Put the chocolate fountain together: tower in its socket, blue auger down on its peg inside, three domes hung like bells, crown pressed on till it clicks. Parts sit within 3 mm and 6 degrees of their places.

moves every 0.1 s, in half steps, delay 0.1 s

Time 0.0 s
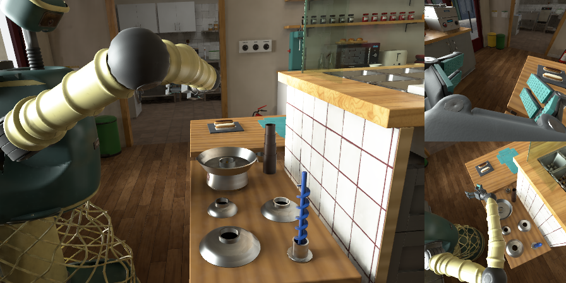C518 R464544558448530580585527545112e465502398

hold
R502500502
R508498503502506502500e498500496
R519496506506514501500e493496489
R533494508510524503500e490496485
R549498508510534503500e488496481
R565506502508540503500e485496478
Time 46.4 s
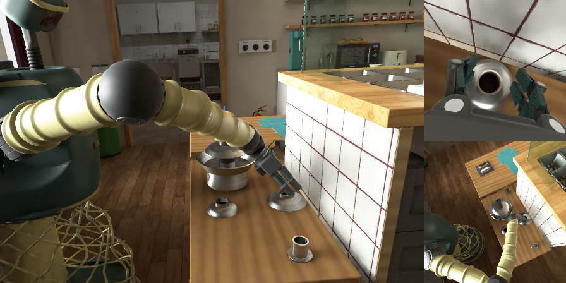C518 R560614480564577508512501401075e464516386

R503520508
R500518504
hold
R500504500
hold
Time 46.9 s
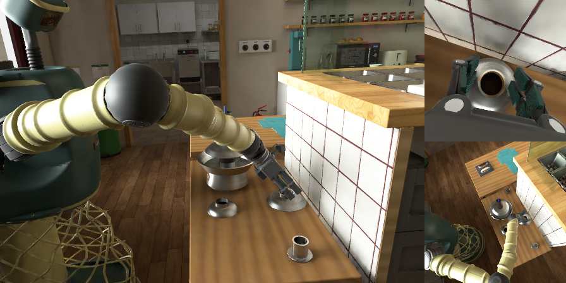C518 R561618481564577508512500401068e465518388

R498500500500500500474
R498498502
hold
hold
R500488500
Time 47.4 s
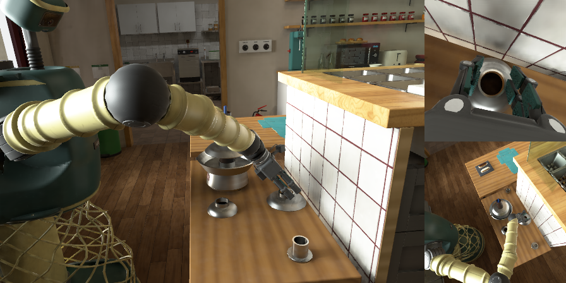C518 R561618481564577508512500401054e466518388

R498472500
R494446503
R491420507e481464490
R485400512500498500500
R478394517500496500500
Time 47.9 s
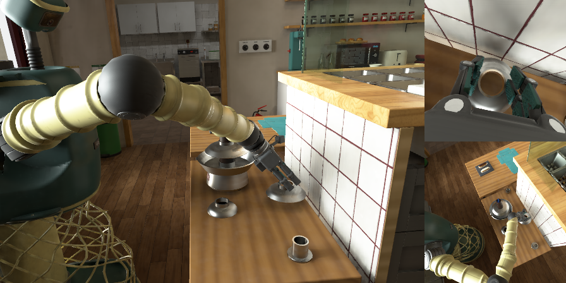C518 R559605482564577508513500401054e461510385

R472394521498494500500
R469396526498494500500
R463398529500494500500
R459402531500494502500
R456400534500492502500
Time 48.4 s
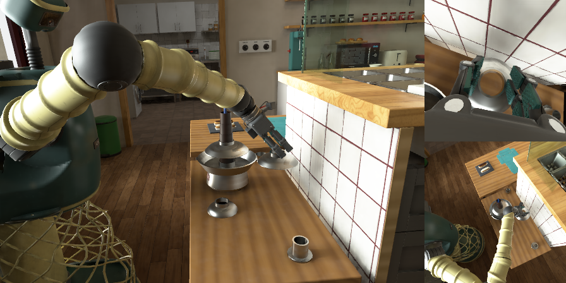C518 R551577488564576511518500402054e453496384

R454402538500492500500
R452406538500492500500
R448408540500490500500e476464503
R447410543500490500500e476464505
R445414545500490500500e477462511
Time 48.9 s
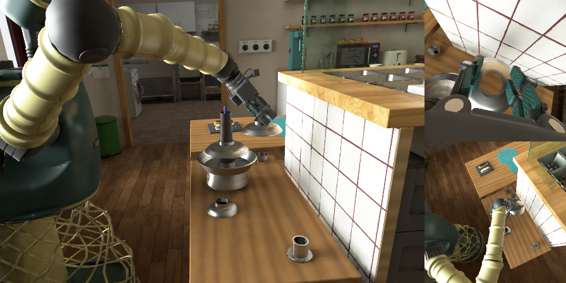C518 R540554497562576516524500403054e447487384

R441422549500490500500e479464513
R438432552498488500500
R436458554500488500500
R436492558500488502500
R438522558500490502500
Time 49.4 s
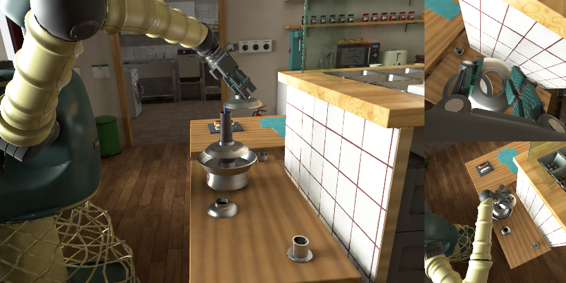C518 R522535511561576522535500406054e442476389

R446538551500492500500
R456542539500494500500
R475538523
R491534509
R498534502500498500500
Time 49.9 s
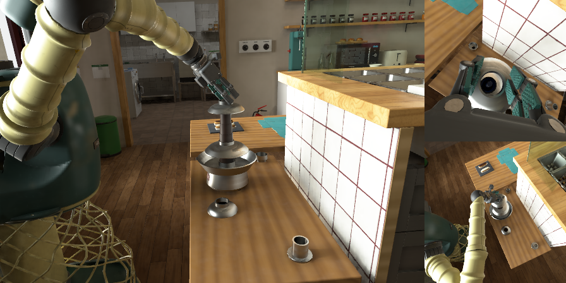C518 R511544521559577525539499408054e444475394

R498526500
hold
hold
hold
hold
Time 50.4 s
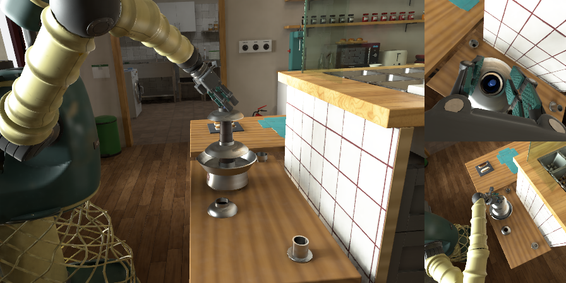C518 R511549521559577525540500408054e446477394

R500510502
R500522502
R500536500
R500542500
R500536500
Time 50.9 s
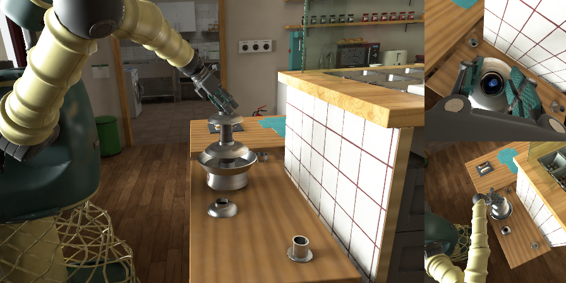C518 R511555521559577525540499408054e448479395

R500524500
R498510500e508512497
Re504508498
hold
hold
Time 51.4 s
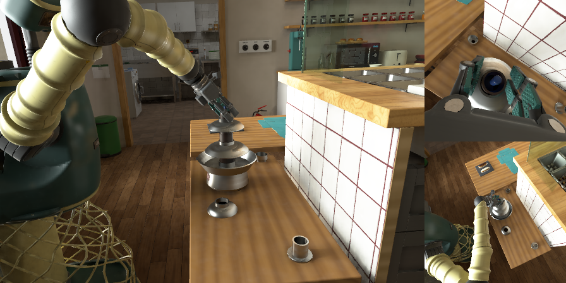C518 R511560521559577525540500408054e450481395

R498500502
R500504500
R500508500
R500510500
R498510502
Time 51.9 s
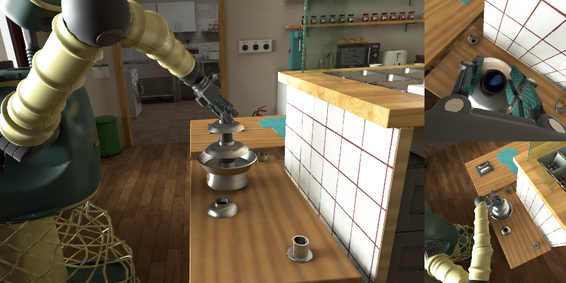C518 R511561521559577525540500408054e450481395

R498510502
R500510500
R500508500
R500508500
R498510500
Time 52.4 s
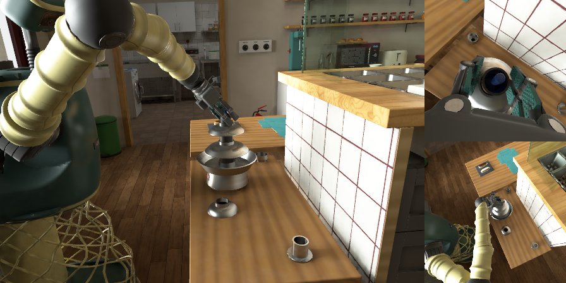C518 R511564521559577525540500408054e451482395

R498510500
R500510500
R500510502
R500510502
R500510500
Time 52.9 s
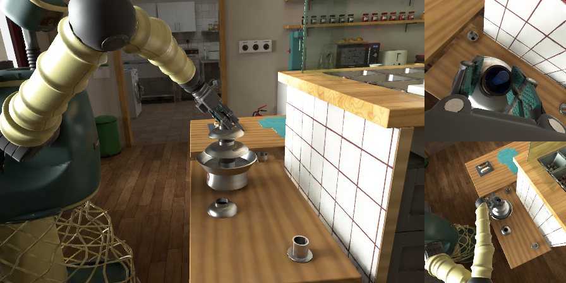C518 R511567521559577525540499408054e452483396

R500510500
R500510500
R500510500
R500508500
R500508500
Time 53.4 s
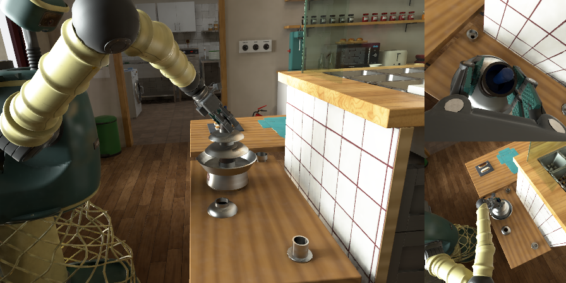C518 R511570521559577525540499408054e453484396

R500508500
R498506502
hold
R500500500
hold
hold
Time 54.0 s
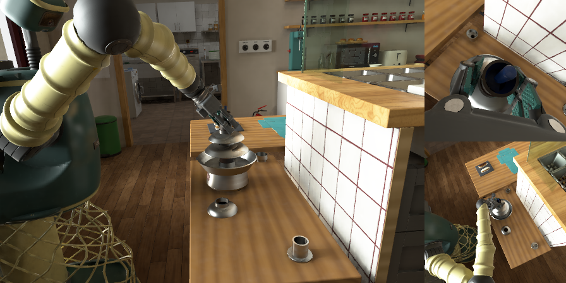C518 R511571521559577526540500408054e454485396

hold
hold
hold
R500500502500500500520
hold
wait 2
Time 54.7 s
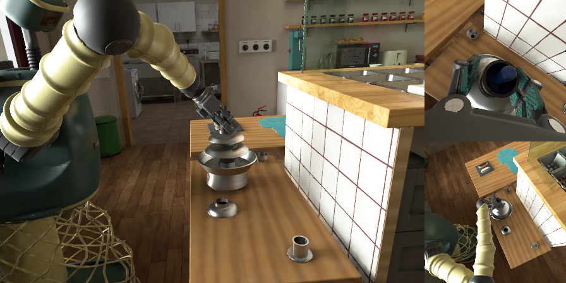C518 R511571521559577526540500408074e454485396

R498498500
R487496495
R472492487
R451488474
R437486459500502502500
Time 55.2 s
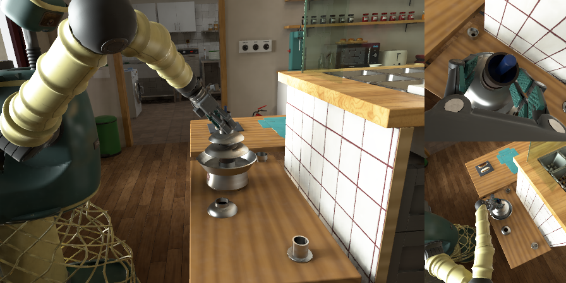C518 R505569518559577526540500408074e451484392

R442498440498506504500
R463516426497510504500
R484534415497512506500
R499546407497514508503
R509556406497516510500
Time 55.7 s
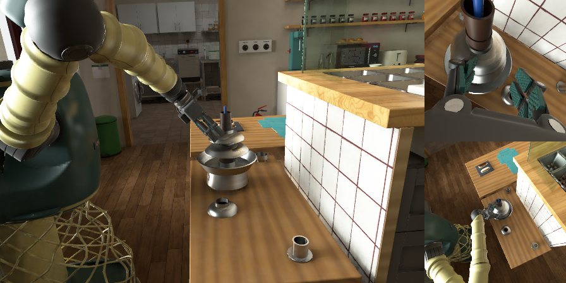C518 R497574498557579519532500405077e441489376

R516564412497518510494
R523572421497518508500e493552457
R528576428497516506497
R529584438497516506500
R528590448497516506500
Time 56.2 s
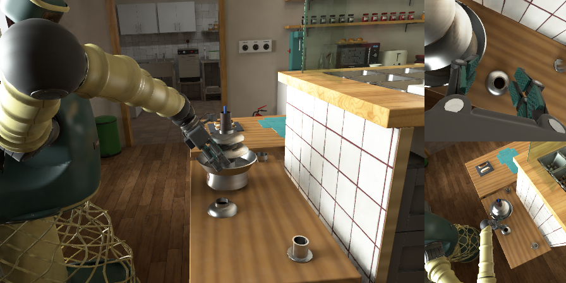C518 R503594477553584510517500402070e439502365

R524592463499512506500
R517588476498508504500
R509568489
R502546498500502500500
R498524502
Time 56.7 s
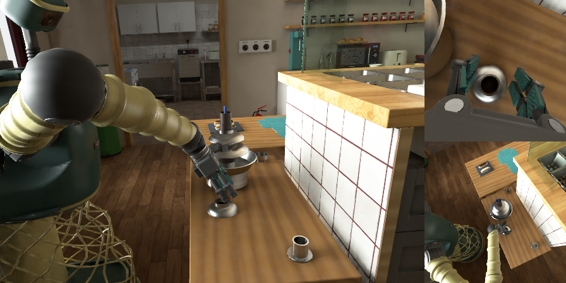C518 R507614471551586505511500401070e444510365

hold
hold
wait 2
R494506501500500500503
R490512501500500500494
R492516501
